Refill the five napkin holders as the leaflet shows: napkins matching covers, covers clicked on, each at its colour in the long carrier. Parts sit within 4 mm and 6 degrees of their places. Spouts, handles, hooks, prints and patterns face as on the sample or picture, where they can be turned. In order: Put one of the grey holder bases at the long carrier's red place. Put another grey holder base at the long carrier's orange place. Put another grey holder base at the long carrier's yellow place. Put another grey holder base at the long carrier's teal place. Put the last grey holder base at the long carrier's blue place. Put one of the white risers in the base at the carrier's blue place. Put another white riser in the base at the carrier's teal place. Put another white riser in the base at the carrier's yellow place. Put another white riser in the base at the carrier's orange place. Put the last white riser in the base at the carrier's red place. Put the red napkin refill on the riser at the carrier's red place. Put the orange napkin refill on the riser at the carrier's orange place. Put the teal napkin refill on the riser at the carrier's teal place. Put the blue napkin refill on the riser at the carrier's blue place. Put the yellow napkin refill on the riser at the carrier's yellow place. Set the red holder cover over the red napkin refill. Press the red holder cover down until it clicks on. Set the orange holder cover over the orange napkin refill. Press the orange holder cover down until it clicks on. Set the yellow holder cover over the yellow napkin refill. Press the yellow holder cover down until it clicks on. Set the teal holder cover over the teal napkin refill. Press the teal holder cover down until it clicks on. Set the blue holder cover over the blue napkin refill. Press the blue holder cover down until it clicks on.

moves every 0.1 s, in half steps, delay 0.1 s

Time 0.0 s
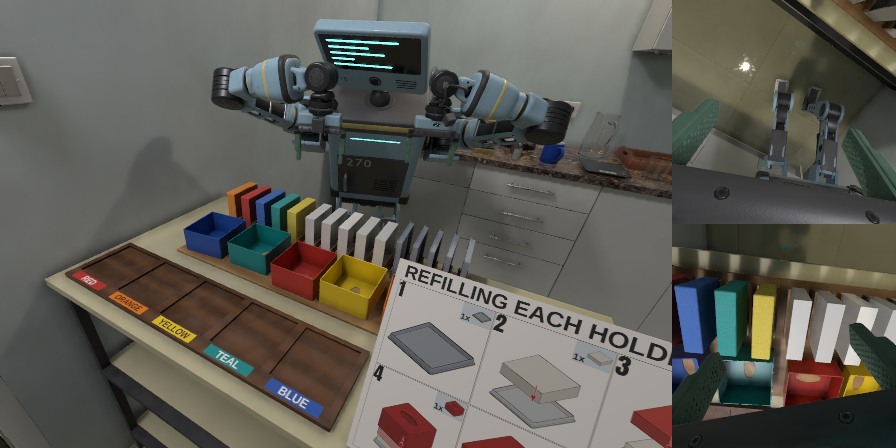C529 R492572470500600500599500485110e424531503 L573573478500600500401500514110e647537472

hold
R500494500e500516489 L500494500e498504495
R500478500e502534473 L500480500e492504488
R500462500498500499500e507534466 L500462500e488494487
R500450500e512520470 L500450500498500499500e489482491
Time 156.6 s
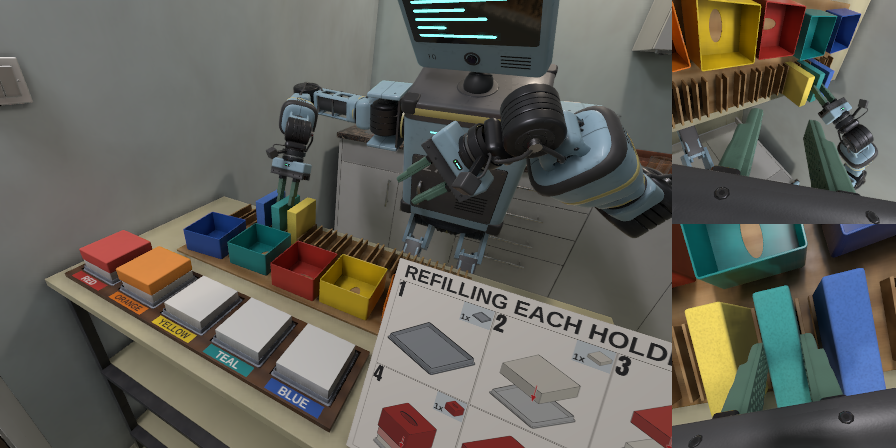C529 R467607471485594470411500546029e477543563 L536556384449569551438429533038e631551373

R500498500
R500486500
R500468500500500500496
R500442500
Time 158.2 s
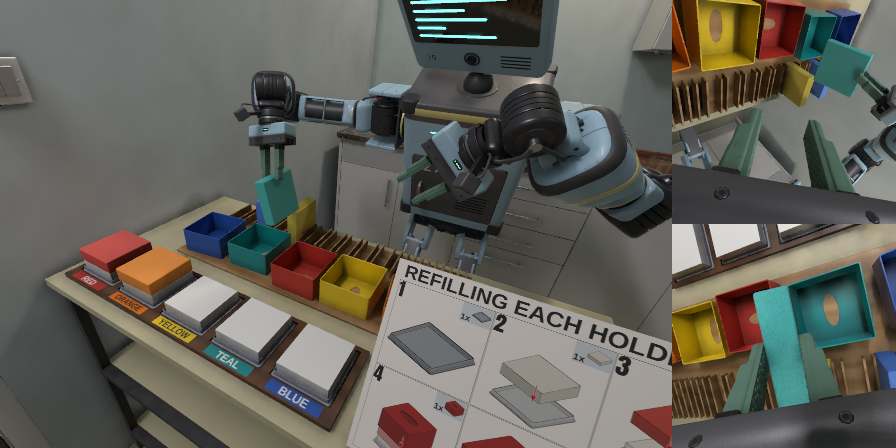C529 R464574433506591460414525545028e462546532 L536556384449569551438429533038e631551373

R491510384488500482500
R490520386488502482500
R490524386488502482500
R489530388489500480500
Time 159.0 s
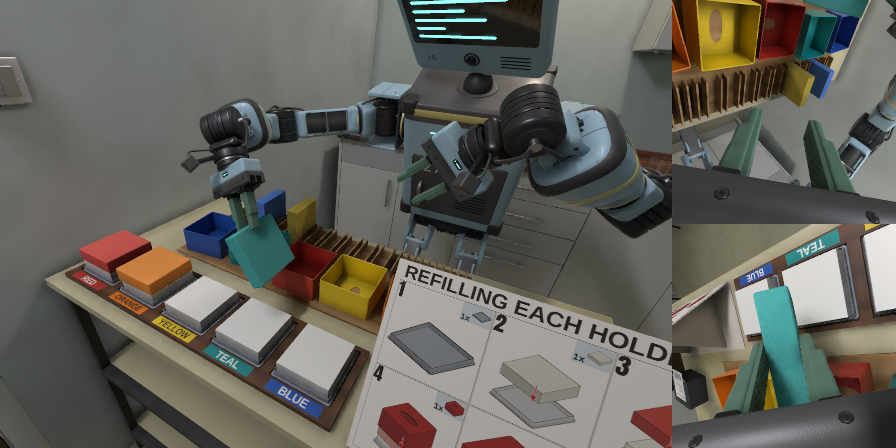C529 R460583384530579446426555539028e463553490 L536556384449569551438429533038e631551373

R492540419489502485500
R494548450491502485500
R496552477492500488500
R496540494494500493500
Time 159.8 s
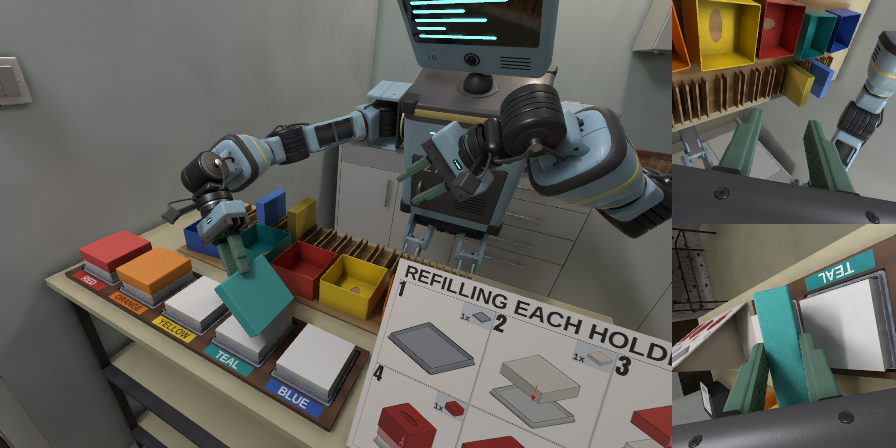C529 R459596369540569439435568534028e471562472 L536556384449569551438429533038e631551373

R500508500
R498516499
R498524499
R499526497
R501524498499500502500
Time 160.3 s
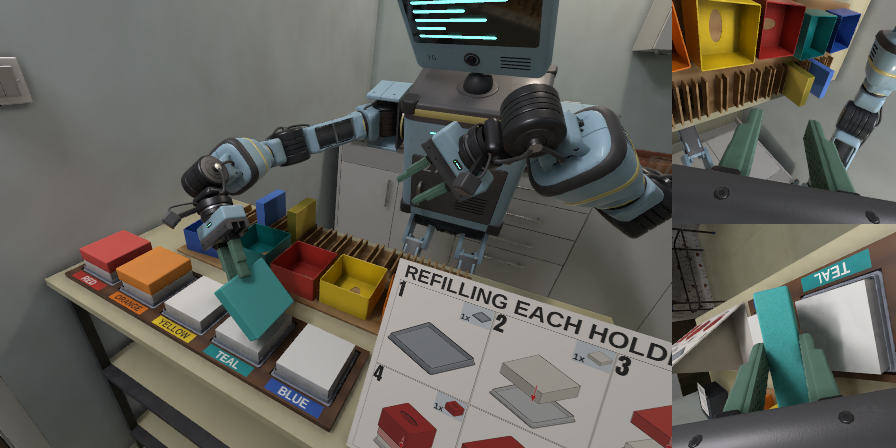C529 R459599369540569440435568534028e472563471 L536556384449569551438429533038e631551373

R500518500
hold
R500502500500500500535
hold
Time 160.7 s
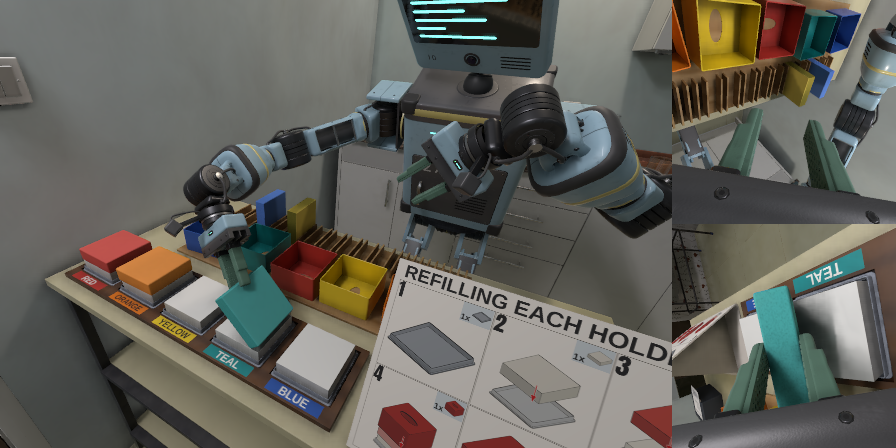C529 R459603369540569439435568534028e472565471 L536556384449569551438429533038e631551373

hold
hold
hold
hold
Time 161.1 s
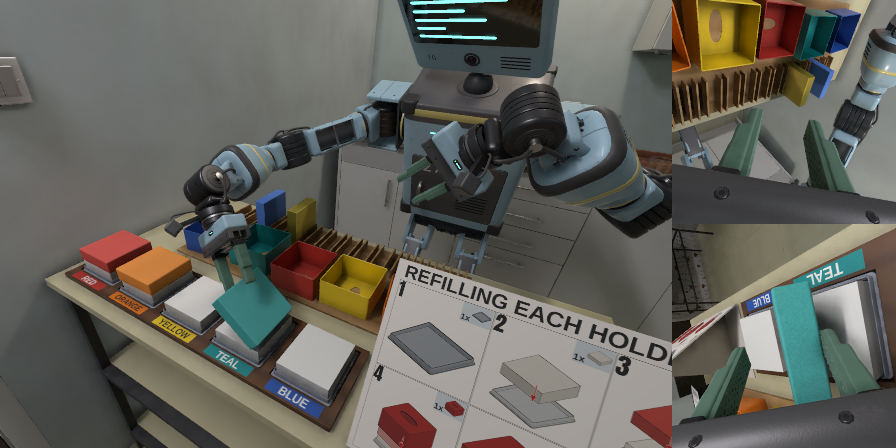C529 R459603369540569439435568534063e473565471 L536556384449569551438429533038e631551373

R497502501
R492512503
R487524506
R483538510
R478548511
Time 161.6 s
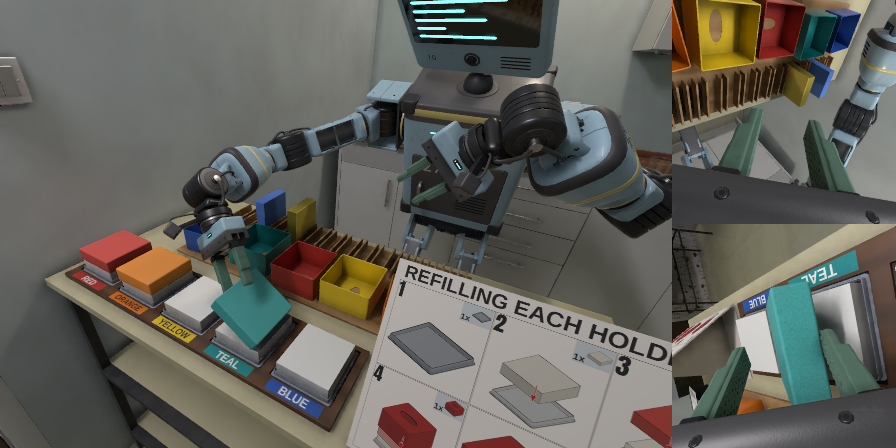C529 R457606370540569439435568534063e473566470 L536556384449569551438429533038e631551373

R475548514
R475538514
R478526511
R487516506
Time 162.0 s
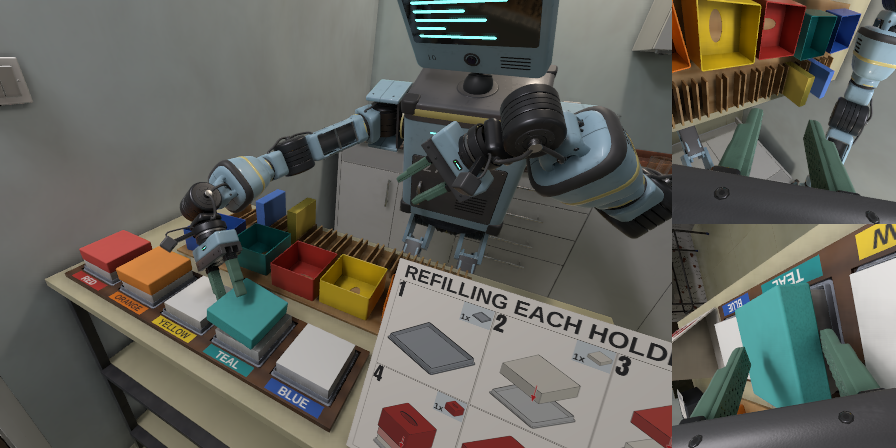C529 R452615373540569439435568534063e475568468 L536556384449569551438429533038e631551373

R497506501
R509502495
R516500491
R521500491
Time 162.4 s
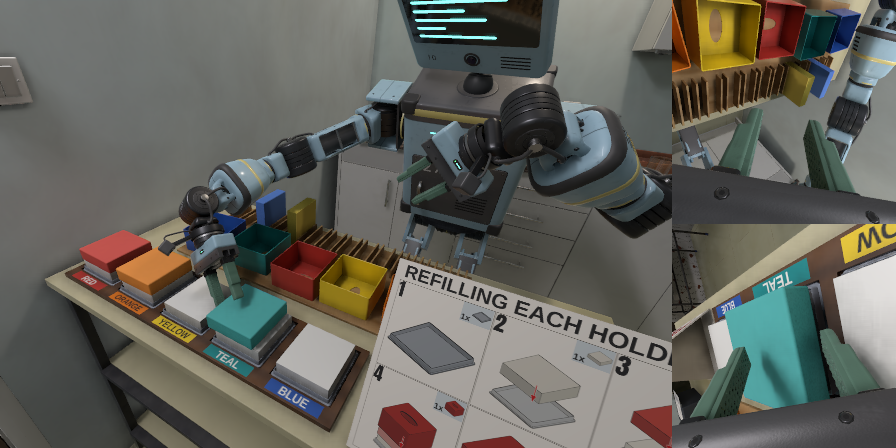C529 R452617373540569439435568534063e476569467 L536556384449569551438429533038e631551373

R516500493
R509498495
R498484499
R489468506
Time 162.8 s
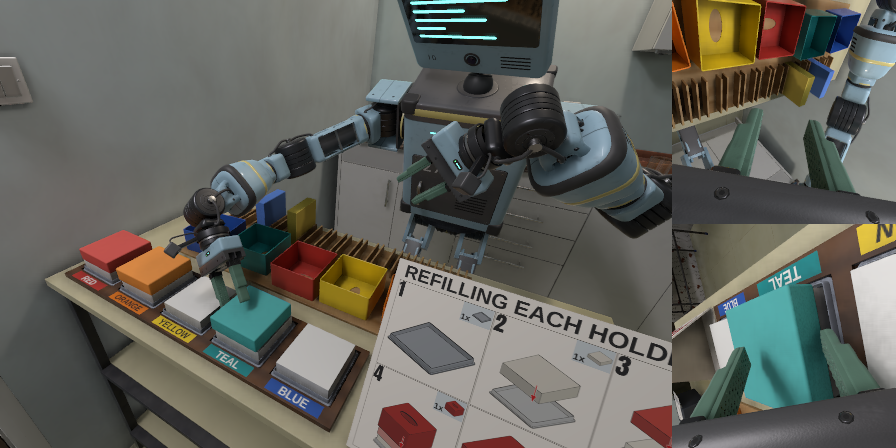C529 R455617371540569439435568534063e476570468 L536556384449569551438429533038e631551373

R478450513
R474438516
R481432520499500502500
R493438529502500505500
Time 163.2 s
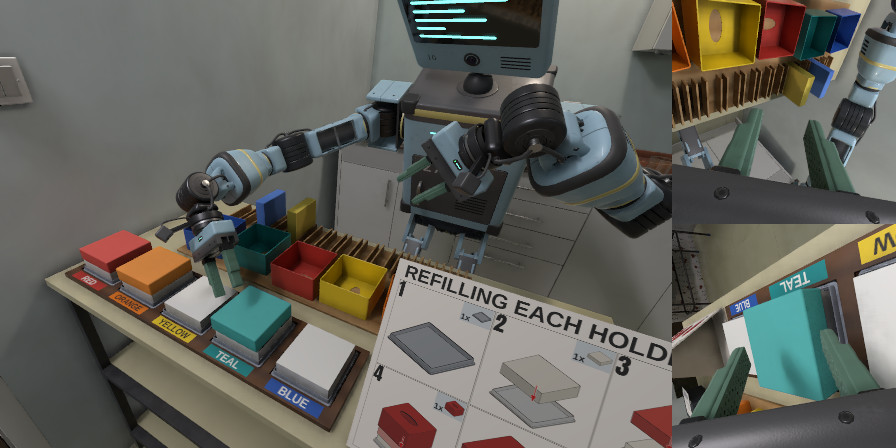C529 R451607373540569439435568534063e473565470 L536556384449569551438429533038e631551373

R500456554505500509500
R504474577508498512500
R503484594509498515500
R506480604509500516500e467474614
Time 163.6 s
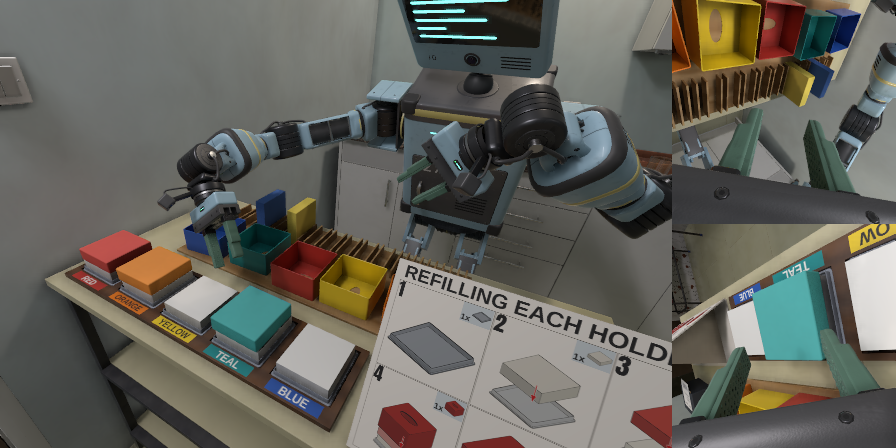C529 R450598384535573442431562536063e465562485 L536556384449569551438429533038e631551373

R507480611510500517480
R508478615510498517500
R505482616510498517500
R503482616512500518500
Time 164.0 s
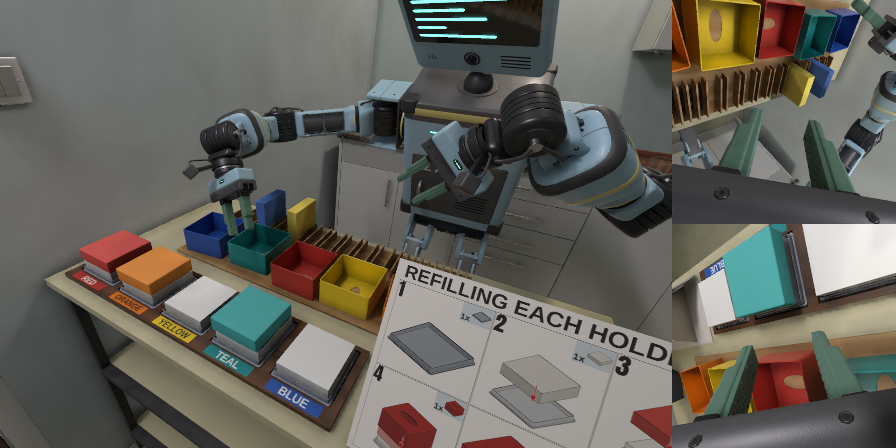C529 R452593407525581447423550540043e460556510 L536556384449569551438429533038e631551373

R505488616511500520500
R506494614511498520500
R505500616512498518500
R503504616512498518500
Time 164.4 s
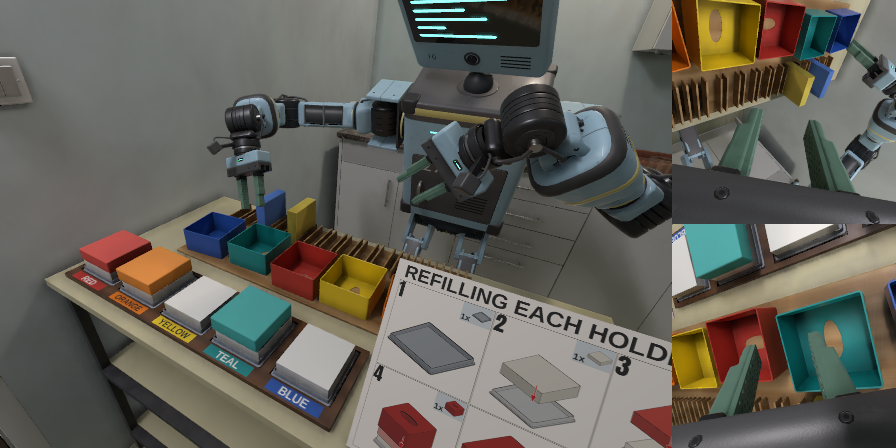C529 R453591432513588454417535544043e462550533 L536556384449569551438429533038e631551373

R503506616510500519500
R505506616510500519500
R504506614511500520500e555470593
R503508605511498520500
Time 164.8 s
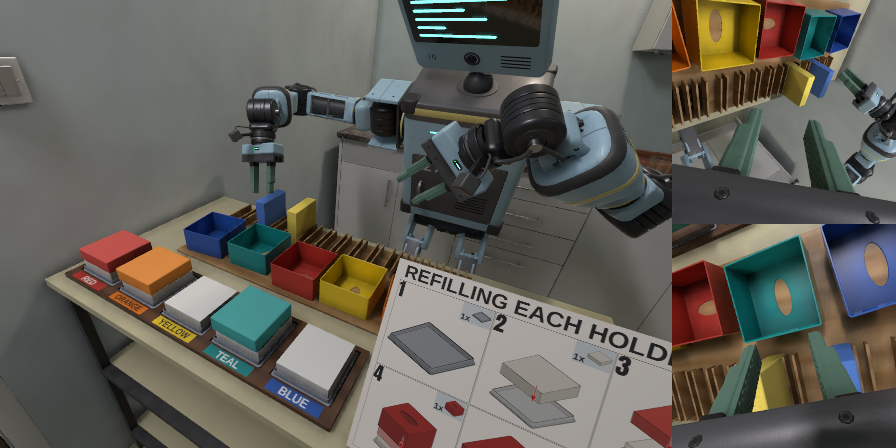C529 R454592457500592461413520546043e471542554 L536556384449569551438429533038e631551373

R502510585510498517500
R500516554510500517500
R498516527509500515500
R498512510
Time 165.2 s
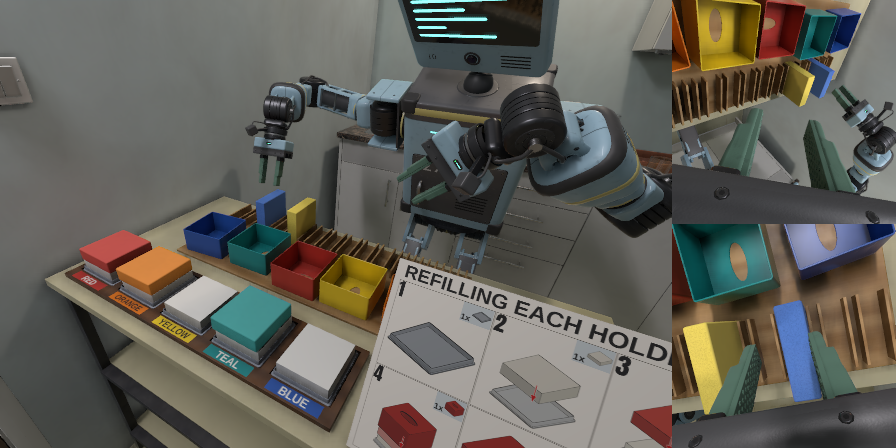C529 R455594476488594468411504546043e481537568 L536556384449569551438429533038e631551373

hold
R500502500502500501500
hold
hold
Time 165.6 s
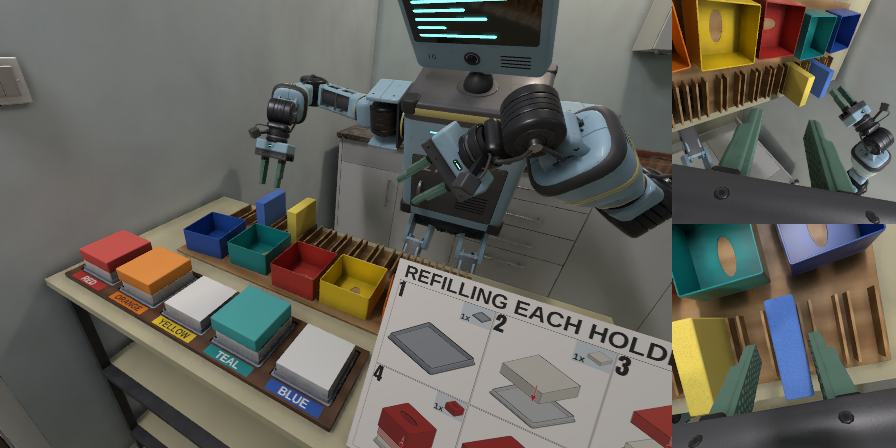C529 R454595477484594470411500546043e481537568 L536556384449569551438429533038e631551373

hold
R499514502498500499500
R499530504
R499540502
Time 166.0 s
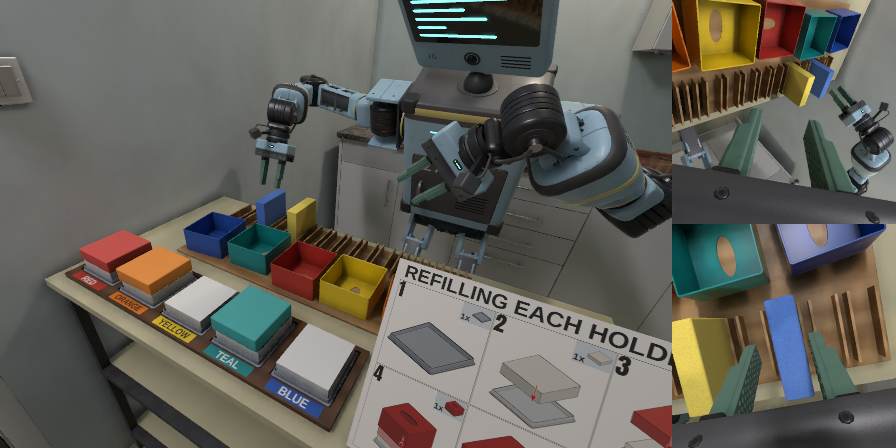C529 R454597477485594470411500546043e481537568 L536556384449569551438429533038e631551373

R500542500
R500538500
R500528500
R500516500
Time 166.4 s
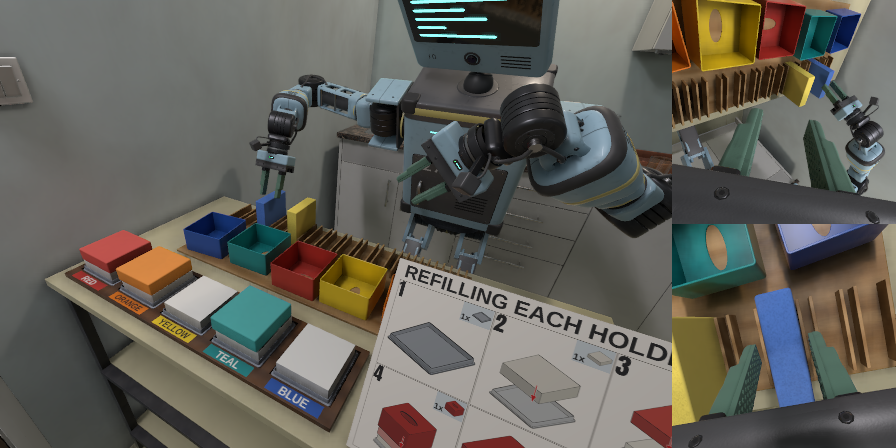C529 R454605477485594470411500546043e481537567 L536556384449569551438429533038e631551373

hold
hold
R500500500499500502483
hold
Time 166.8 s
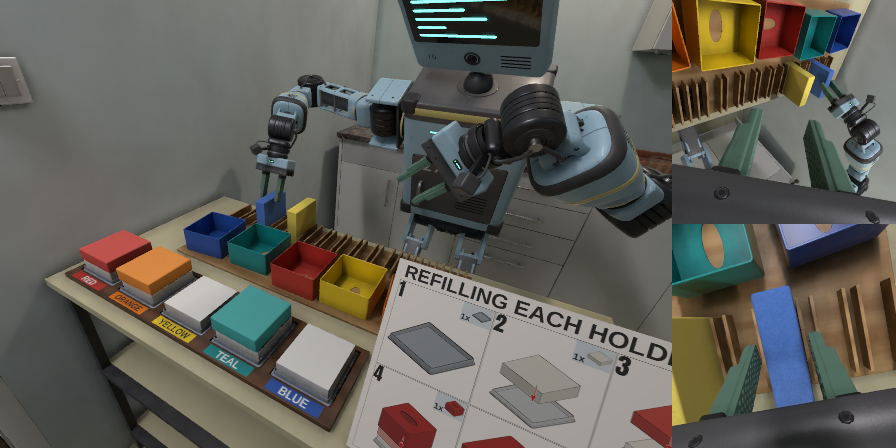C529 R454607477485594470411500546043e480537567 L536556384449569551438429533038e631551373

R500500500
hold
R500498500500500500495
R500486500
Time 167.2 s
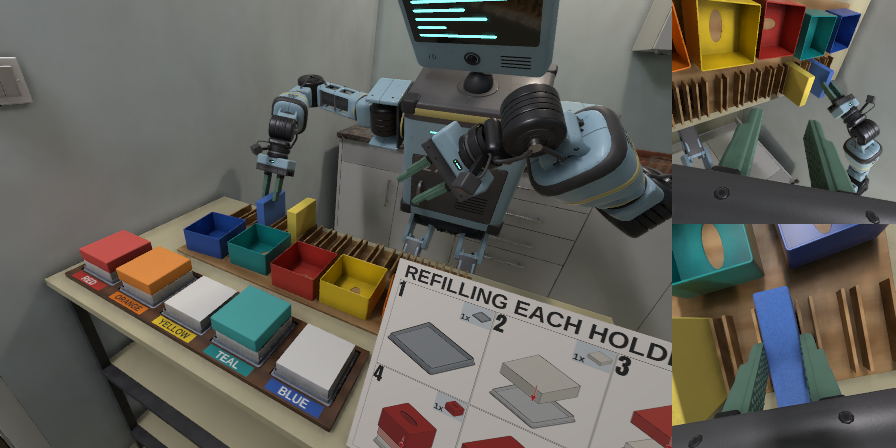C529 R454607477484594469411500546029e480537567 L536556384449569551438429533038e631551373

R500468500
R500440500e509502510
R500418500e509504510
R500400500e505502504
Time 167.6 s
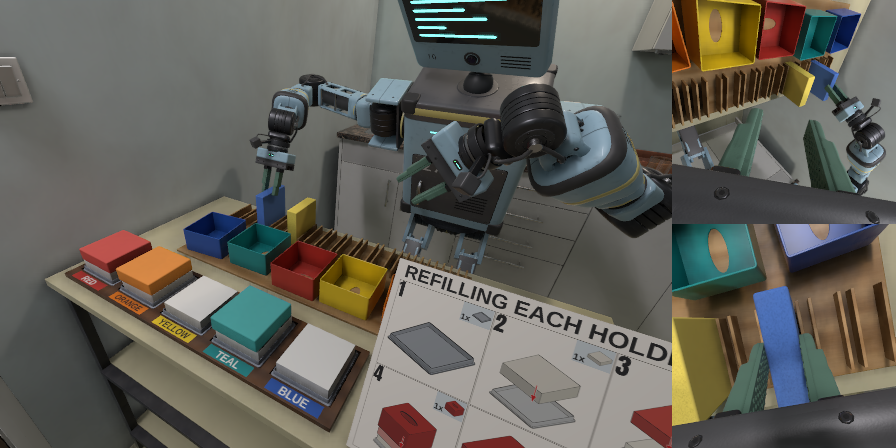C529 R454600477484594469411500546028e481536568 L536556384449569551438429533038e631551373

R501394496500498500500e497502497
R509410478499492502500e481508482
R515432457497486507500e469514466
R524462425496478511500
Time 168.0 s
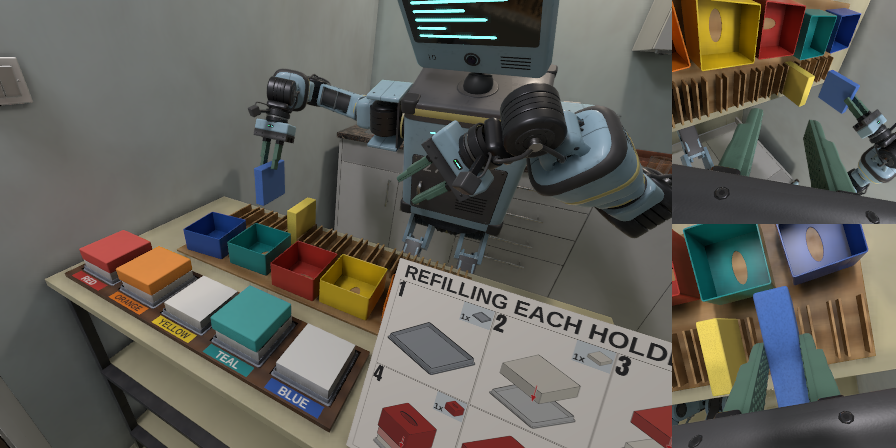C529 R455579476484594468410499544028e481537567 L536556384449569551438429533038e631551373

R533486403496472516500
R540500391495468517500
R540500389493466519500
R540500389493466519500
